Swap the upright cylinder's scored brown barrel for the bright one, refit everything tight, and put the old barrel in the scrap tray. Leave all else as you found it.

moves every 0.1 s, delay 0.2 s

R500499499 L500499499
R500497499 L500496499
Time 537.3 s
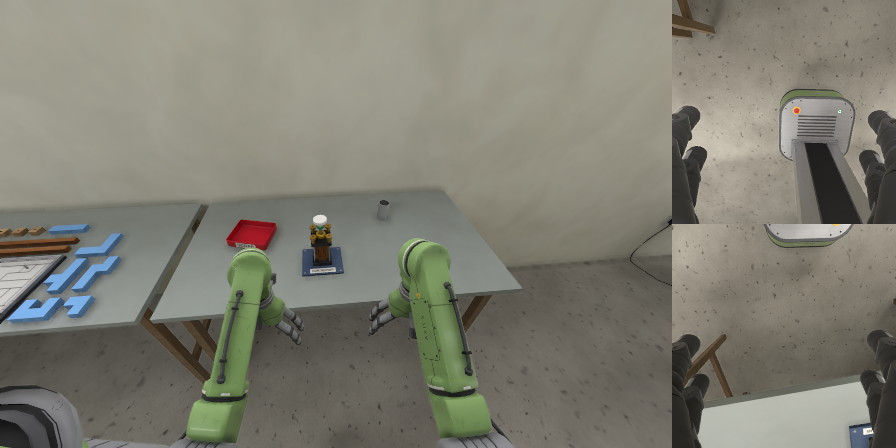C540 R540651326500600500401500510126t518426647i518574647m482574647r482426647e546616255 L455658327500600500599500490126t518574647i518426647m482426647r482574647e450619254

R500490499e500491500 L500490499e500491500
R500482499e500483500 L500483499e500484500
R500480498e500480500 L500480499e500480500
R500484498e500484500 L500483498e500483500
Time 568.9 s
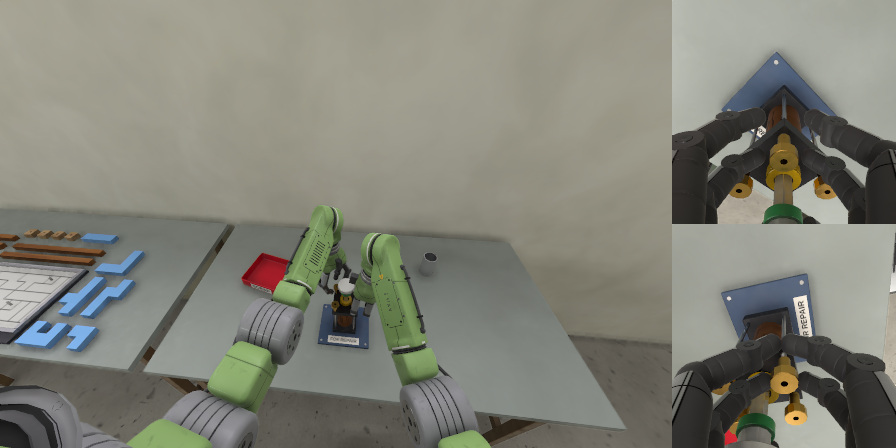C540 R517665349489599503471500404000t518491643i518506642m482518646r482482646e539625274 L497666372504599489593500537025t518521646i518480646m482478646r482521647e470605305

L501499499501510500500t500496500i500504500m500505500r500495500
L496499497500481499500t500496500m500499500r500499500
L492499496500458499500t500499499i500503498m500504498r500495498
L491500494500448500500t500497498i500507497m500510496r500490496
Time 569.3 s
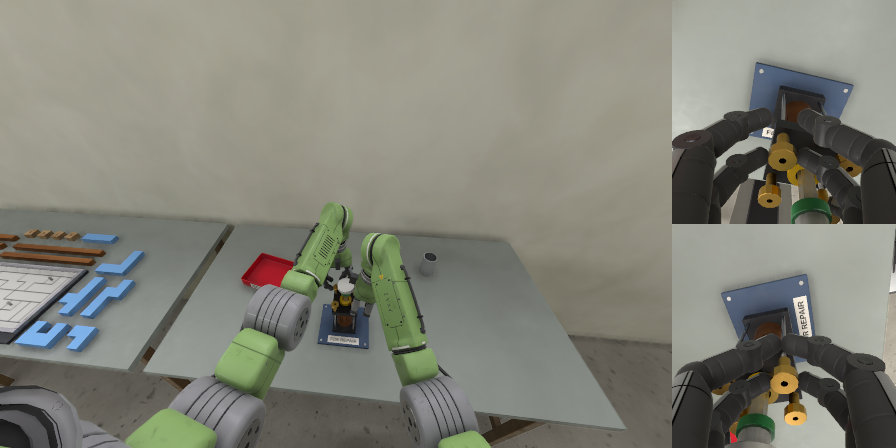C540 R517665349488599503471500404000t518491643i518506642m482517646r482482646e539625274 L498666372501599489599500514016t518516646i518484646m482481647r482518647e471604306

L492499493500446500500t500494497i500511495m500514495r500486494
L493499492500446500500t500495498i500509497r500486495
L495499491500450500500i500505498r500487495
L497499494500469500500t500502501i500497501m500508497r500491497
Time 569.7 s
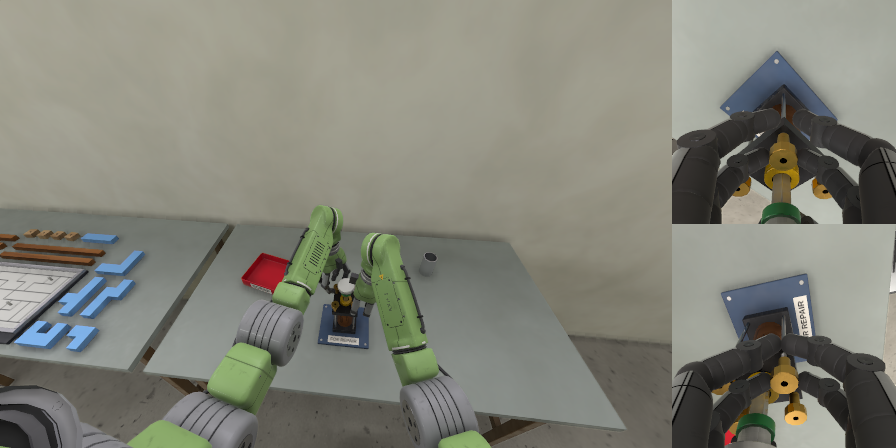C540 R517665349489599503471500404000t518491643i518506642m482518646r482482646e539625274 L495666370509599493562500578002t518511644i518493643m482482646r482517646e466613300

L500499498500493500500t500508502i500488503m500501499r500499499
L502500502500521500500t500512503i500483504m500496500r500505500
L504500505500542500500i500486503m500495500r500506500
L505499506500551500500i500492502m500496501
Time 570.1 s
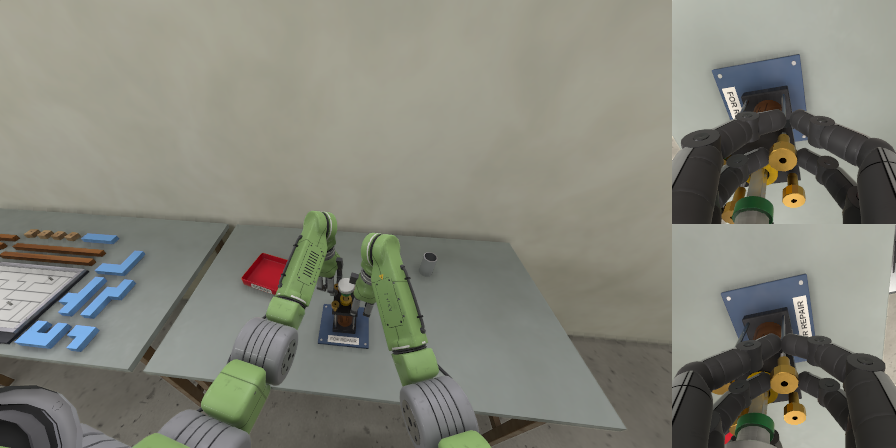C540 R517665349489599503471500404000t518491643i518506642m482517646r482482646e539625275 L495666369511599497535499594011t518515645i518488644m482481646r482518646e466615299

L506498505500552501500t500498500i500501501m500501501r500498500
L508498503500552501500t500495500m500504500r500496500
L508499501500549500500i500505500m500505500
L505499500500532500500t500496500i500505500m500505500r500496500
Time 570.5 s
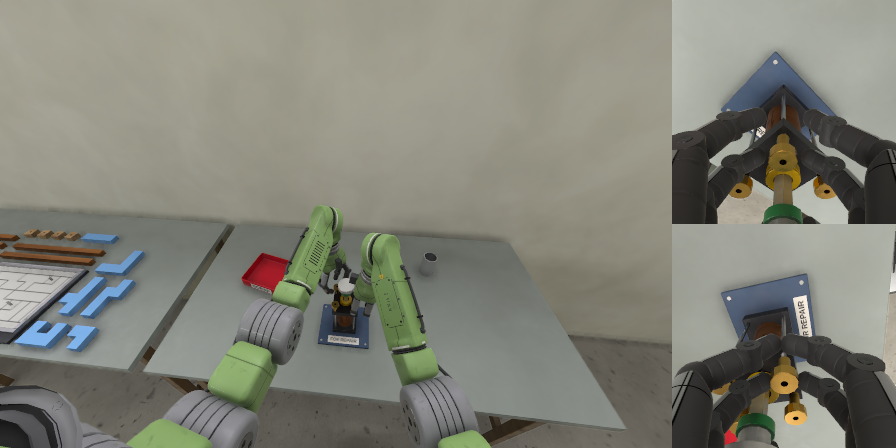C540 R517665349489599503471500404000t518491643i518506642m482518646r482482646e539625274 L497666372504599489593500537023t518519646i518480647m482479647r482521646e470606305

L501498498501510500500t500497500i500504500m500505500r500496500
L496499497501481500500i500503499m500504499r500496499
L492499496500458499500t500496498i500507497m500508497r500492497
L491499495500448499500t500493497i500511495m500513495r500487495
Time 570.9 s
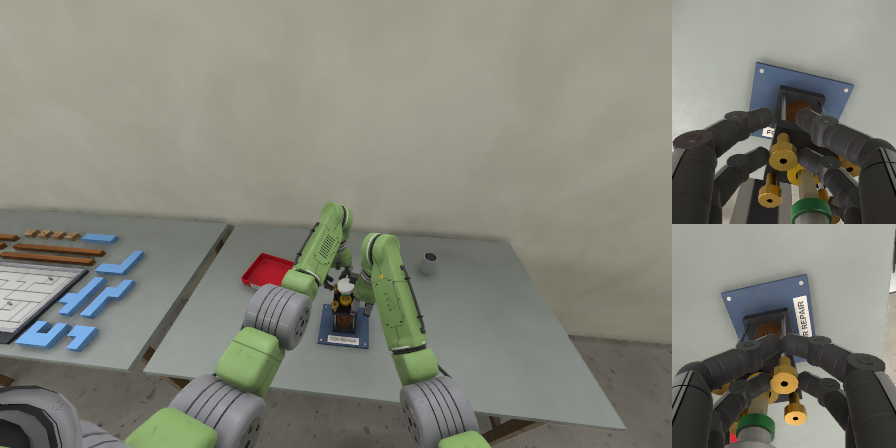C540 R517665349488599503471500404000t518491643i518506642m482518646r482482646e539625274 L498666372501599489599500514015t518515646i518485647m482481647r482519647e471604306

L492499493500446500500i500509496m500513495
L494500491500446500500i500505498
L496499491500450500500i500501500
L498496494500468500500
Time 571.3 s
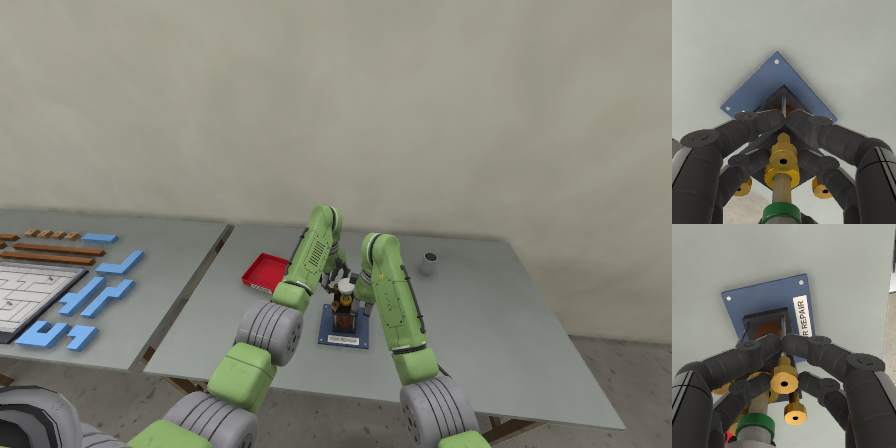C540 R517665349489599503471500404000t518491643i518506642m482517646r482482646e539625274 L495666370509599493562500578000t518509644i518494642m482482646r482518646e467614300

L499494497
hold
hold
hold
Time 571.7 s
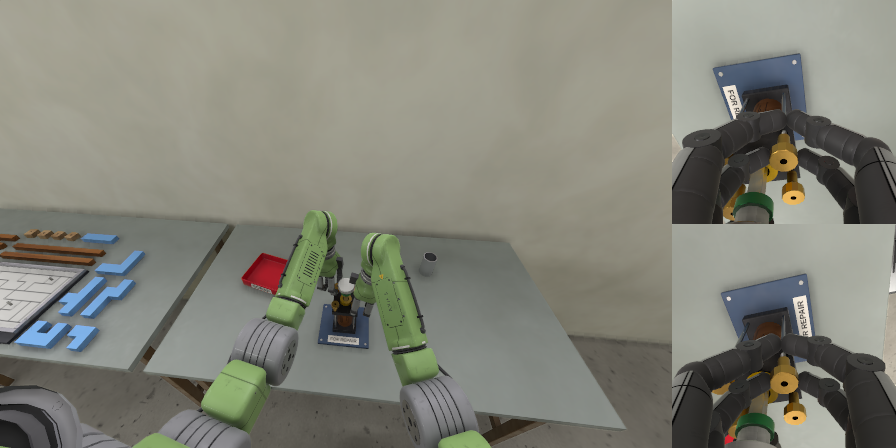C540 R517665349489599503471500404000t518491643i518506642m482517646r482482646e539625275 L495665369511599497528499596000t518509644i518494642m482482646r482518646e465616298

hold
R502494497 L497493498
R506489494 L493489497
R516491488 L482491494
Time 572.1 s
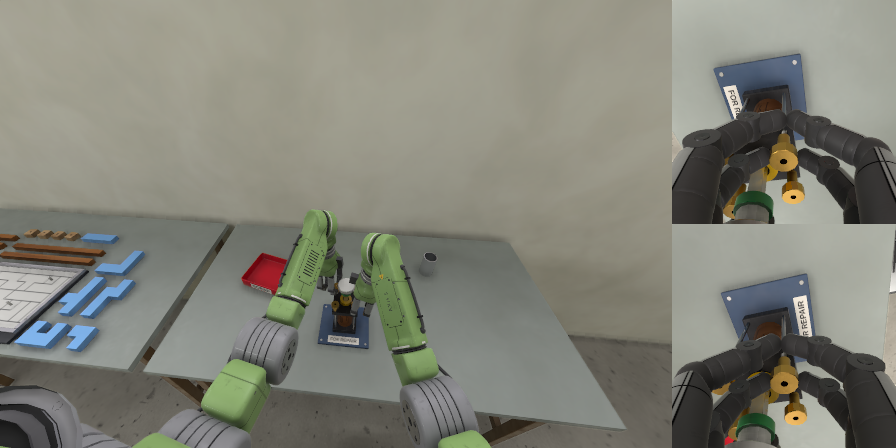C540 R517665349489599503471500404000t518491643i518506642m482517646r482482646e539625274 L494665369511599497529500596000t518509644i518494642m482482646r482518646e465616297

R526499481 L471499490
R529515479 L468514489e485508488
R527529481 L470529490
R522539484 L475539493
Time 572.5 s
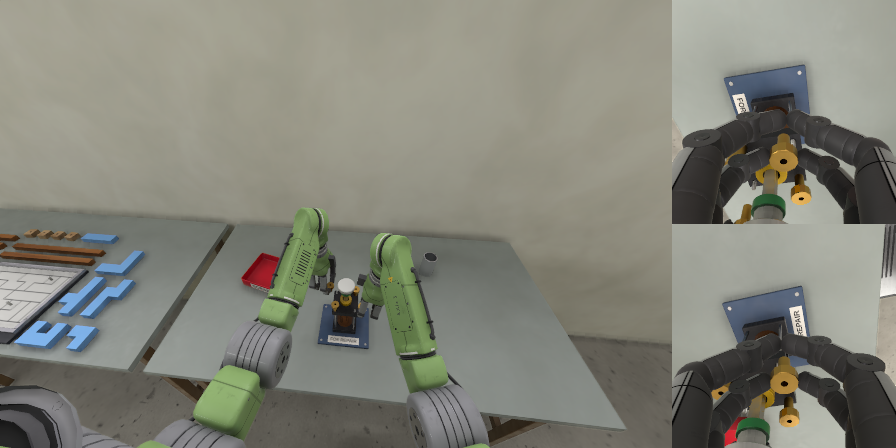C540 R526665343488599504471500404000t518491643i518506642m482517646r482482646e543627267 L484665366511599497529499596000t518509644i518494642m482482646r482518646e460618293

R519543487 L480544495
R517545488 L483546495
R516544489 L484544495
R512539490 L488538496
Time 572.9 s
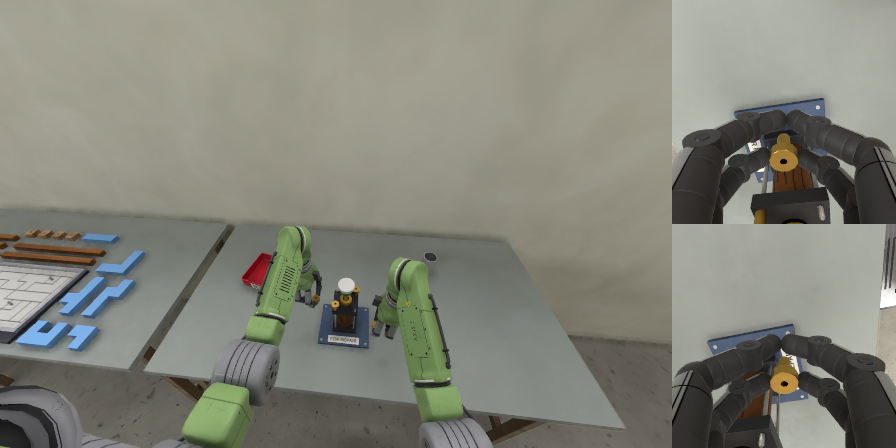C540 R535683337488599503471500404000t518491643i518506642m482517646r482482646e546635259 L474683364511599496529500596000t518509644i518494642m482482646r482518646e456626289

R508534493 L492533496
R504527496 L496526497
R501520498 L498520498
R500513499 L499513500
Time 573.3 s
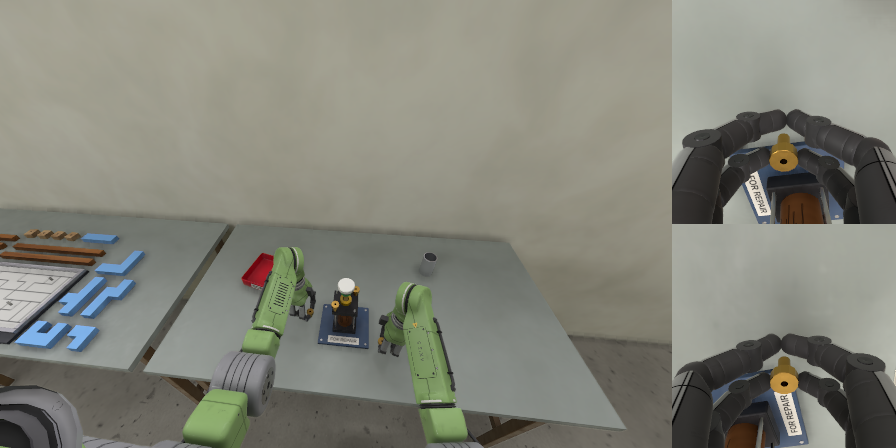C540 R539698334488599503471500404000t518491643i518506642m482517646r482482646e547640255 L470698363511599497529500596000t518509644i518494642m482482646r482518646e454631288

R500508499m500488496 L500508500t500500499
R500504499t500496501i500505501m500493497r500507497 L500504499t500505501i500495501m500507497r500493497
Rt500487503i500515504m500503500r500497500 Lt500513502i500485503m500497499r500503499
R500499498500501500500t500482503i500521504m500510500r500490500 Lt500518503i500479504m500490500r500509500
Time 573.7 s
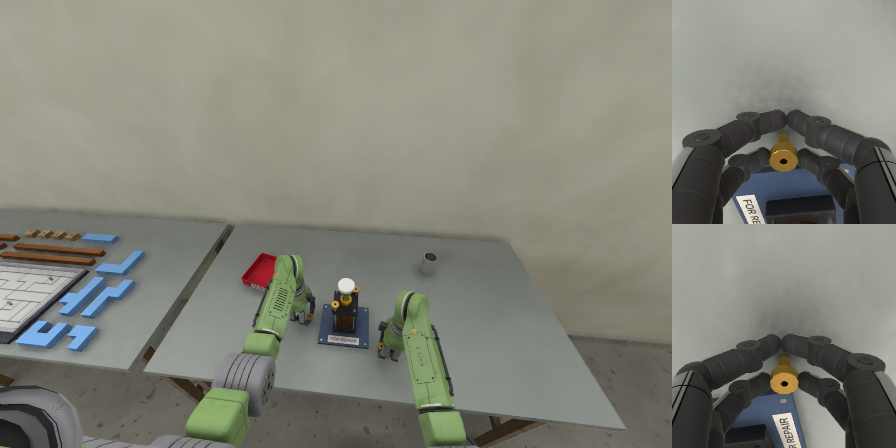C540 R539703334488599503471500404000t518491643i518506642m482518646r482482646e547641255 L470703363511599497529500596000t518509643i518494642m482482646r482518646e454632288

Rt500486502i500517503m500511501r500490501 Lt500514502i500483503m500489501r500510501
Ri500510501 Lm500492501
Rt500497500m500503500
Rr500499500 Li500498500m500499500r500501500
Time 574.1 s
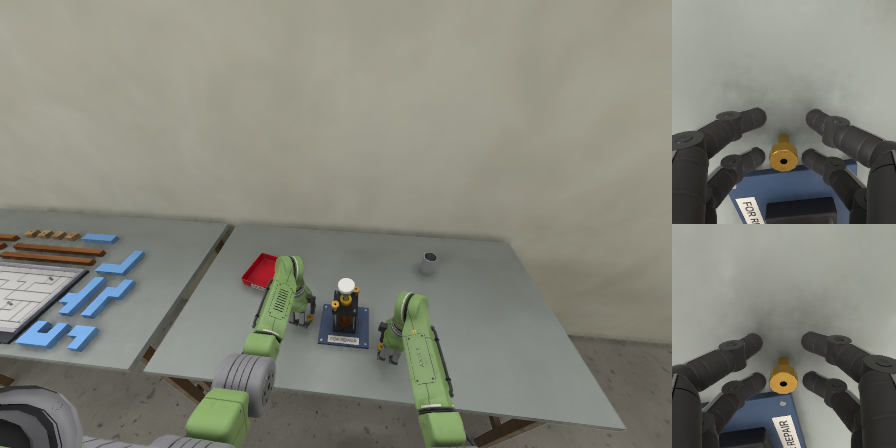C540 R539703334488599503470500405036t518473647i518526647m482527647r482473647e547641255 L470703363511599497529500596037t518527646i518474646m482473647r482527646e454632288

hold
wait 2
R500491499 L500492499
R500483501500499500500t500502500i500497500m500498500r500503500 L500484498t500497500i500503500m500503500r500497500
R498474507500495500500i500497499r500503499 L502475496500497500500t500498500
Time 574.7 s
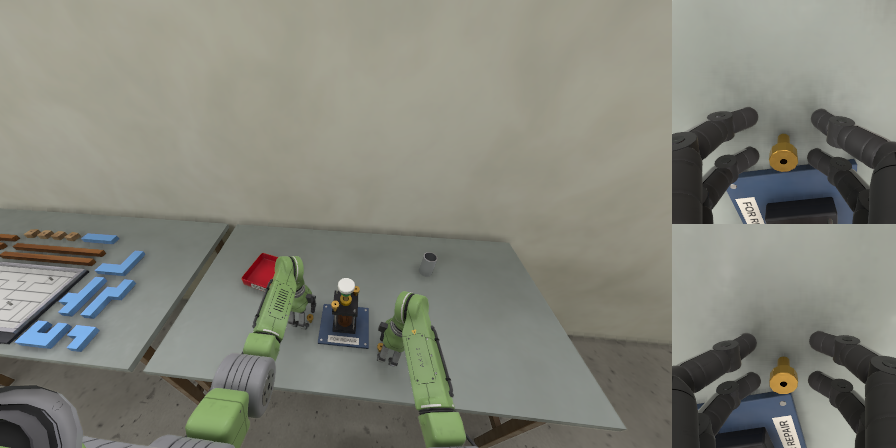C540 R539701334488599503470500405041t518471646i518528647m482528646r482472647e547641255 L470702363511599497529500596041t518528647i518472647m482471647r482528647e454631288

R496469515500489500500t500505499i500492498m500492498r500509498 L504470492500491500500t500495499i500508498m500508498r500492498
R493468527500481500500t500503500i500498500m500497500r500503500 L508468485500482499500t500499500i500501500m500501500r500499500
R490470538500475500500t500503500i500496500m500496500r500504500 L512470479500475499500t500496499i500505499m500505499r500495499
R489471542500473500500t500500501i500501501m500501501r500498501 L514471476499471500500t500499501i500499501m500499501r500501501
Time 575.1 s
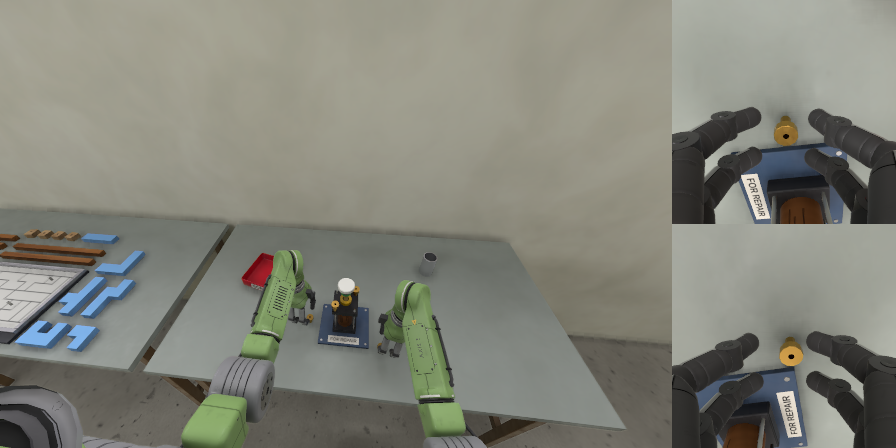C540 R538691339488599502482500402032t518475646i518523645m482524645r482477646e547636263 L471692361511599499520499598032t518525646i518477646m482477646r482523646e454631284

R489471543500473500500 L514471476499470500500t500498500i500503500m500503500r500497500
R490472542501472500500 L514470475499470500500t500501501i500498501m500498501r500502501
R489472541501472500500 L514471475499470499500t500501500m500499500
R489472539501473500500i500501500 L515473479499470499500
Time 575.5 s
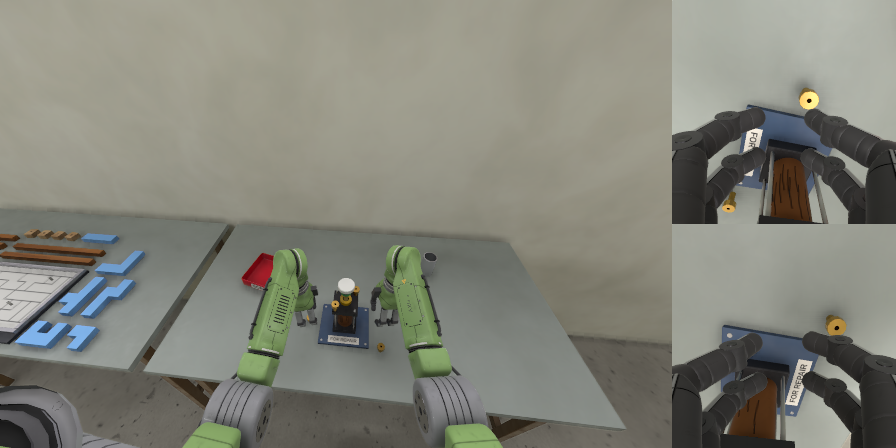C540 R533679357488599496522499402031t518476647i518523646m482523646r482477647e544623285 L477679351511599504477499597029t518523646i518478646m482478646r482522646e455632273

R488474534501475500500 L517477484499472500500
R483483520501481500500 L519485494499482500500
R480491505501489500500 L520493503499492500500
R483496495501495500500 L516497506
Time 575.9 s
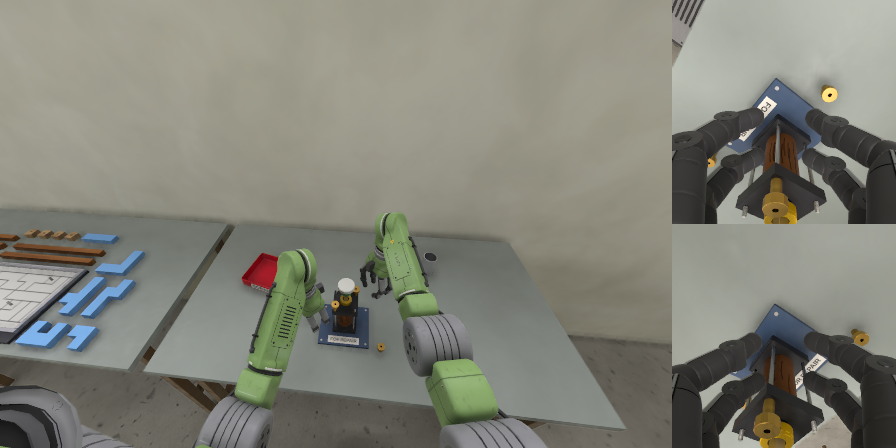C540 R528668373491599492557499418032t518476647i518524646m482524646r482476647e541607302 L484668344509599508440499580032t518524646i518476647m482476646r482524647e457632269

R489498493 L510499504
R495500494 L505499501
R499499497
hold
